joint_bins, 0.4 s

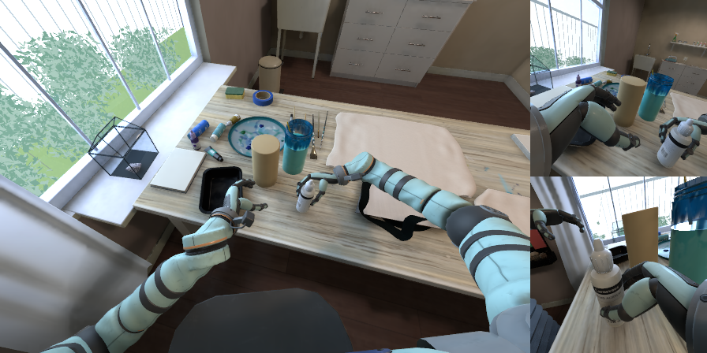R joints 41 47 -51 66 -68 77 125, 444 -170 72, -60 59 -55, 70 71 0, 36, tips 13 12 105, 18 60 105, 4 60 105. L joints 14 18 -46 129 4 -76 122, 401 -16 177, 36 -75 -56, -92 -40 -6, 60, tips 13 -3 105, 17 -76 105, 3 -76 105. Torso joints 276. Camera 118 -8 632, 60 -6 -80, -9 -100 1

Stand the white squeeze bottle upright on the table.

128 120 125 114 129 132 118 66 128 128 128 128 128 128 128 128 128 128 128 128 128 128 128 128 190 128 128 128 128 128 128 128 128 128 128
